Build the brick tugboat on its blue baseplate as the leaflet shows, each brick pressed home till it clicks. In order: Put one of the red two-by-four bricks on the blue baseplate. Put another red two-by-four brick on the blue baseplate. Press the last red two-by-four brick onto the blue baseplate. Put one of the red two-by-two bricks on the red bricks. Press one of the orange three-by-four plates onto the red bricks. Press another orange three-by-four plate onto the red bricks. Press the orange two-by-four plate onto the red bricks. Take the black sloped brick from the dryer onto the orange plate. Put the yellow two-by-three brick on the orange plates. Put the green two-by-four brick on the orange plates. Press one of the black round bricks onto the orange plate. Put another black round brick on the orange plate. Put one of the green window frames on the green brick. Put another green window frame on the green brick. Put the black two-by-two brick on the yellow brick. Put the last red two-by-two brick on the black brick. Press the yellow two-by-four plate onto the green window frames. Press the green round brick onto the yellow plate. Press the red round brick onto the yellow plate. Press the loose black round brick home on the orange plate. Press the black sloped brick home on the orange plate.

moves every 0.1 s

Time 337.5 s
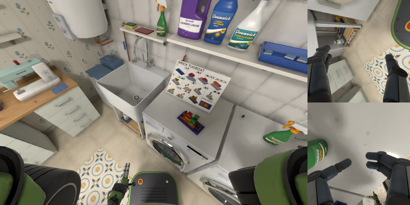C552 R697664274499600499484499401030t500476629i512523630m488523630e614641249 L445774274500569572500572431126t500575645i512426647m488426647e439650199 E500552

R546505470499549500500
R548505470500550498500
R551505469500550498500
R553506467500550498500
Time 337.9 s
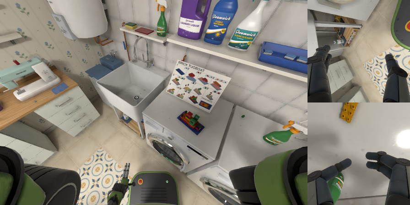C552 R714666264498600500432499427030t500476629i512523630m488523630e620636247 L445774274500569572500572431126t500575645i512426647m488426647e440650199 E500552

R555507466499548498500
R555509466499544497500
R548513470499532497500
R538516476499519497500
